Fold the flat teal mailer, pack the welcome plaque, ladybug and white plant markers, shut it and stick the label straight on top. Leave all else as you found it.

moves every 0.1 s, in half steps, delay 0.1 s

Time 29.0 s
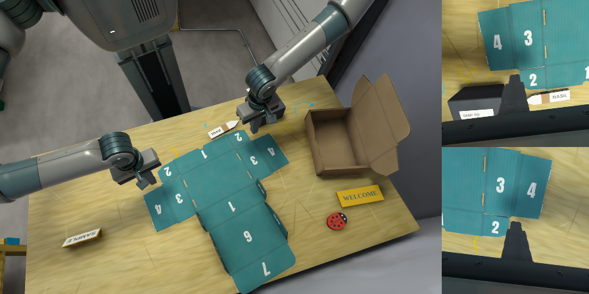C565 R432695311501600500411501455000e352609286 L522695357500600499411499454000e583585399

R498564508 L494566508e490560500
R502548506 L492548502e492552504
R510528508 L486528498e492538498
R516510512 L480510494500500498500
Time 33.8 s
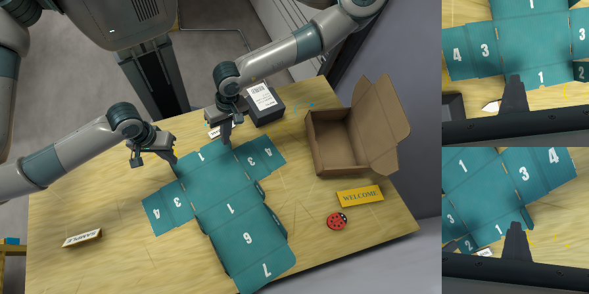C565 R453684324522598498403522514000e361618288 L496685341493598481412485455000e574592383

R452476462502544498500 L504506432492498494500
R464482470500532498500 L502504452
L502502474
hold
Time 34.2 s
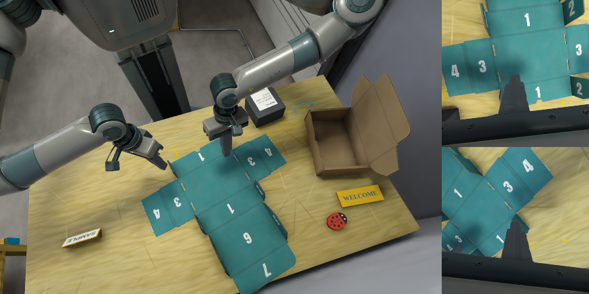C565 R445679317522597494411523540000e352616289 L496686329497597476412487455000e571593378

hold
hold
hold
hold
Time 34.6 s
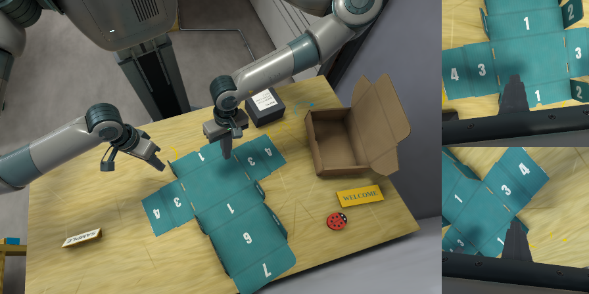C565 R444679317522597493412523542000e351616289 L497686328498597475412487455000e571593378

hold
hold
L500500504
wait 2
R504500504500516498540 L488516492498502494540
R506500508500530498540 L478532480496504486540e462520452
R510502510502542498540 L468546472496504482540e440532432
R510504510502546498540 L466550468496504478540
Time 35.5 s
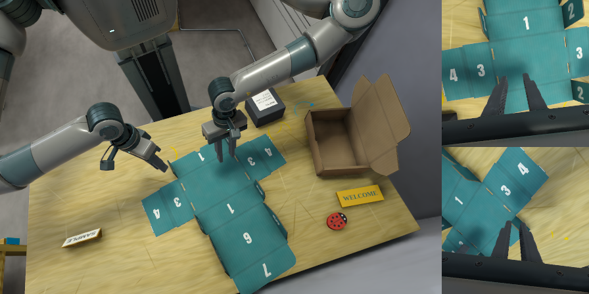C565 R444679317522597491415523547033e352617289 L495688327500597475411488456040e569595376

R510504508502548496540 L470554472496504480540
R510502508500548496540 L474558476496504480520
R510504510502548496540 L480564484
R510506508500546498516 L488566490e464546482
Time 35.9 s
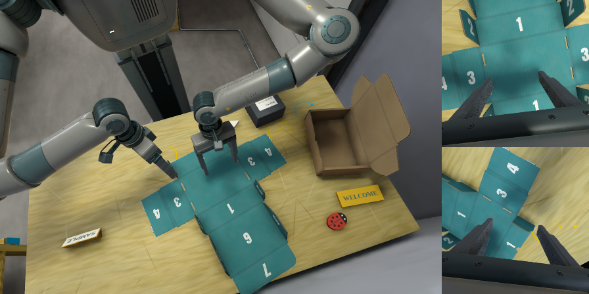C565 R446680318521597487430524568112e356622290 L491697322510596473409498458100e559601366

R512518508502542498500 L494558496e478538494
R514534508500536498500 L498544498
R512568506500526498500 L498532502
R508592500 L500524502
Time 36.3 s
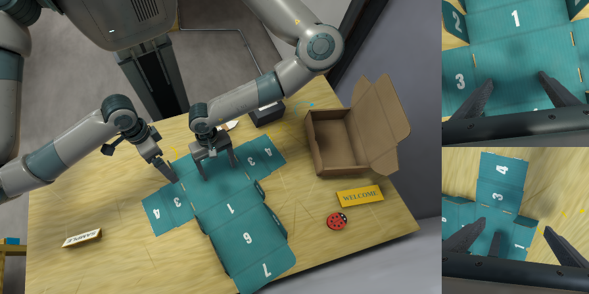C565 R448682319519597483449524582128e360628293 L489706321513595472409500458100e554607363

R508582488 L500526502
R512548476
R516506470502500500500
R518478468504500502500
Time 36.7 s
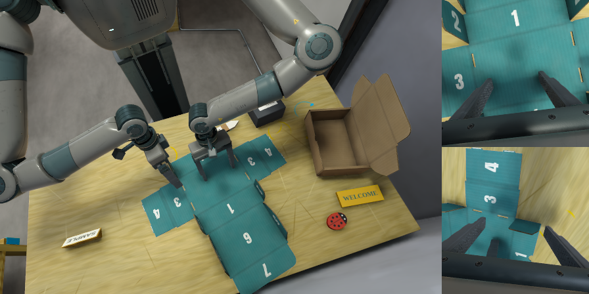C565 R449694318518597482454524585128e360634296 L489706321513595471409500458100e554608363

R524460460506498500500
R530454446510498496500
R538460430514496488500
R544470416518496480500
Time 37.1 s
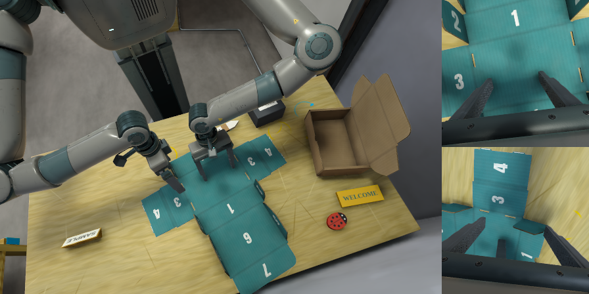C565 R452690313517598486453521586128e361631294 L489706321513595471409500458100e554608363

R547488410518494474500
R549504408514496474500e466482496
R542518416506498480500
R536522430
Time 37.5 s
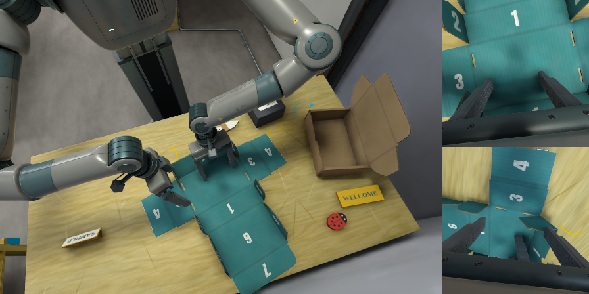C565 R459686301527596499453515587128e356625292 L489706321513595472409500458100e554608363

R522512456
R508494480
R500480498
R498472502
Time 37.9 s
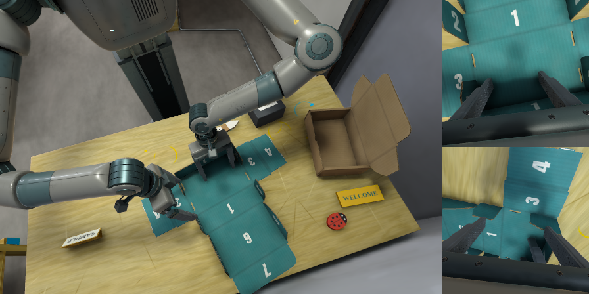C565 R463688293532595500453515587128e357624291 L489706321513595472409500458100e554608363

R510476486498506508500
R526484462500516518500
R540492444502522526500
R544498438502526528500
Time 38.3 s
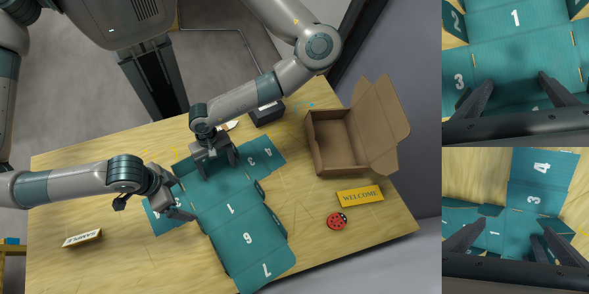C565 R464684291529596498455515588128e360623290 L489706321513595472409500458100e554608363

R540512444502526530500
R534530454502524530500
R524560476504522530500
R516580496506518528500
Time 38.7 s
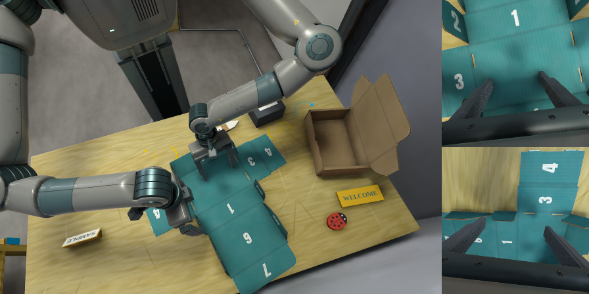C565 R470686282513599497466507594128e377620287 L489706321513595472409500458100e554608363

R502568514
R492540524
R486504526500502504500
R484482528
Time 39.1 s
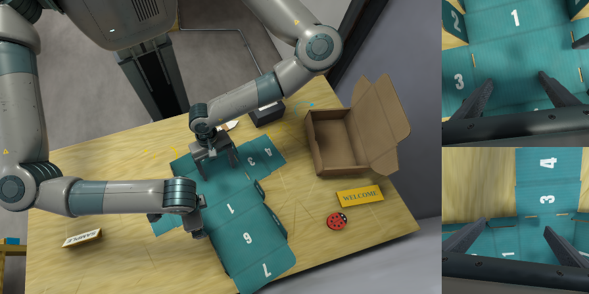C565 R472696282501600500473500596128e387623289 L489706321513595472409500458100e554608363

R480472536
R476468544504500500500 L500526502500500500500
R470466552512500496500
R466466560520500490500
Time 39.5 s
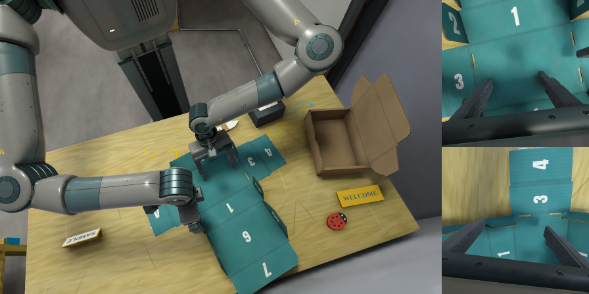C565 R470692286501600498473502596128e384623289 L489706321513595472409500459100e554608363

R460472564530496482500
R454480566536490478500
R450490564538482478500
R448500562538478480500
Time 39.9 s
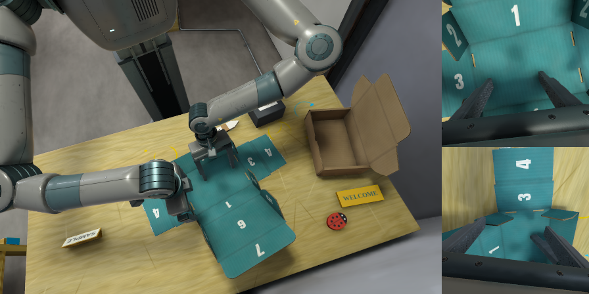C565 R465687295509599509472494596128e374623289 L489706321513595471409500459100e554608363

R452510554536474486500
R458518546528474490500
R470524530508480490500
R484526514490488488500
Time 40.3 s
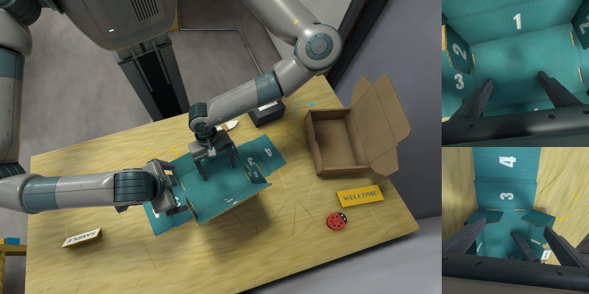C565 R457687303517595527458482589127e362625291 L489706321513595471409500459100e554608363

R498520496482494488500
R508510482484498490500
R516504472488498494500
R518504468490498496500
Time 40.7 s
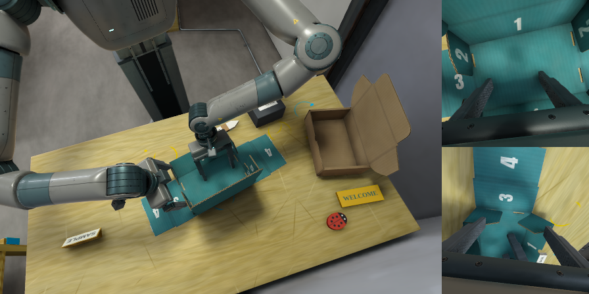C565 R456689304523595520453492588128e356627293 L489706321513595471409500459100e554608363

R514514474
R508524484
R502528494
R498528500500500502500
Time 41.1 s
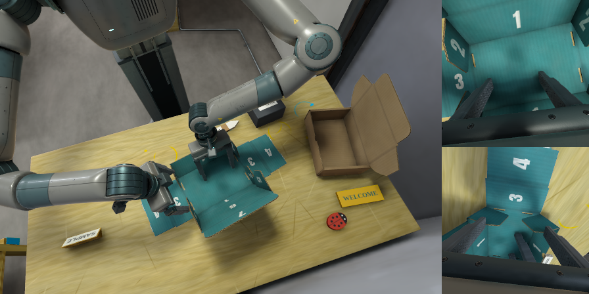C565 R459688300525595516452498588127e357626292 L489706321513595471409500459100e554608363

hold
hold
R496534498498500502460 L502480502502498508460
R496540496496500500460 L506434504502496514460e540450520
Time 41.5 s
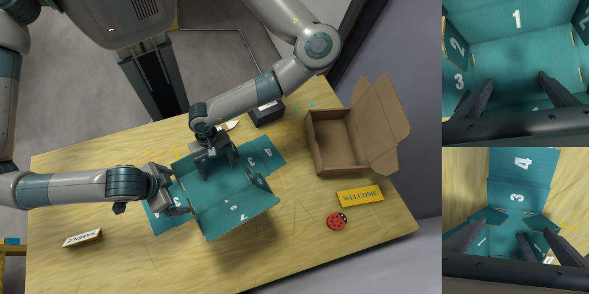C565 R459688299526595516452498588127e357626292 L489706321513595471409500459100e554608363

R494544496496500500460 L520390512500494520460e568422542
R494540502494500500460 L538362520500494522489e586400562
R492540504496500502466 L566380540504496520500e595406589
R496528506 L592410551508496516500e595418607
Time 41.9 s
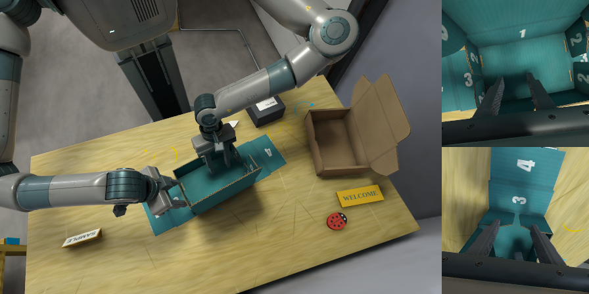C565 R459691298528595515453500588052e355628293 L491694322506596472410493457050e562599368

L614446561512498510500e587430615
L628474565514498504500
L634490567516498502500
L638500569518498500500
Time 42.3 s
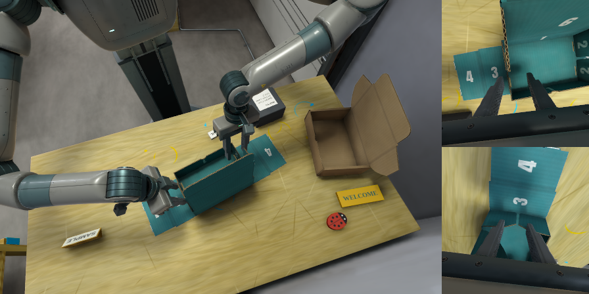C565 R459692298529595513453502588048e355628294 L507683330499597477411489455050e576587385

L638506567520498500500e547468608
L636518565520500498500e537476596
L630538561520500498500e528490580
L624558557518500500500e518508564
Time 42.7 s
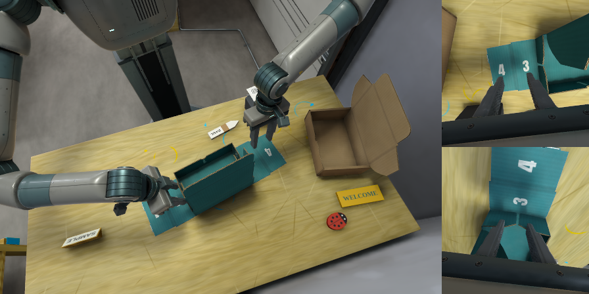C565 R459692298529595513453502588048e354628294 L529683340499599487412493453050e585582403

L618576551518498500500
L608584545518498500500
L576566532
L542540518
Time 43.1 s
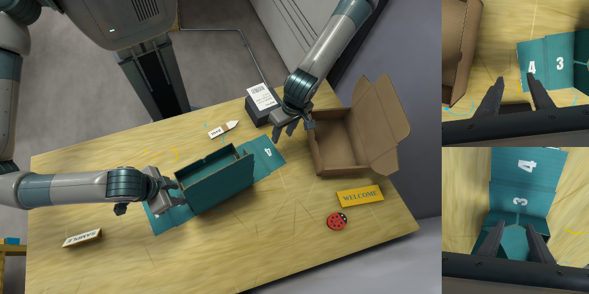C565 R459692298529595513453502588048e355628294 L548694348499600497412498453050e588584413

hold
hold
hold
hold
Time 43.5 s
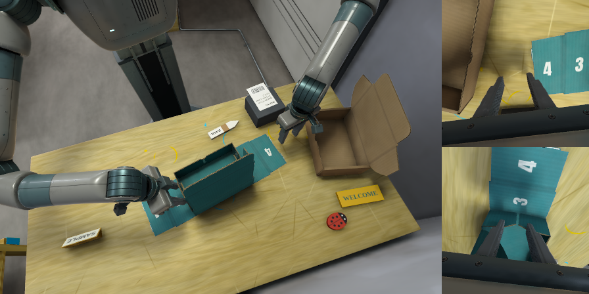C565 R459692298529595513453502588048e355628294 L554699350499600500412499452050e588586414

hold
hold
L498498496
hold
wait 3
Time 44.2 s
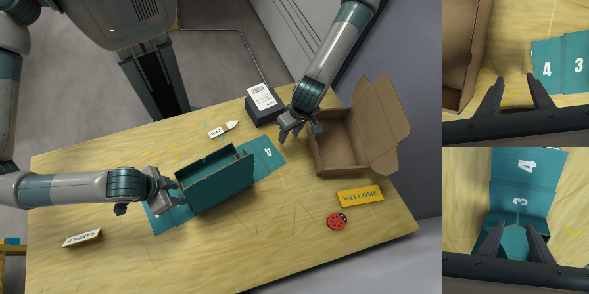C565 R459692298529595513453502588048e355628294 L554699350500600500412499452050e588586414

L496520498
L494540496
L492550496
L492544498
L494534498e492516478
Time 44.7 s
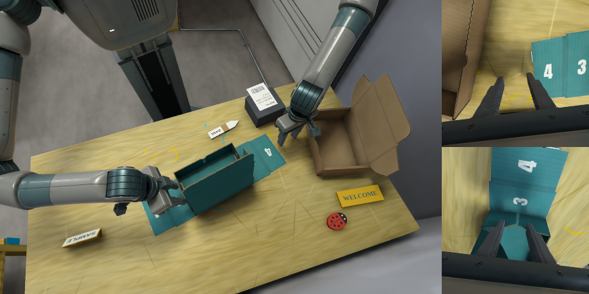C565 R459692298529595513453502588048e355628294 L553703349500600500412499452050e587589412

L494526498500502498500e492514478
L488518494e492508476
L480506490
L480490490500500500500
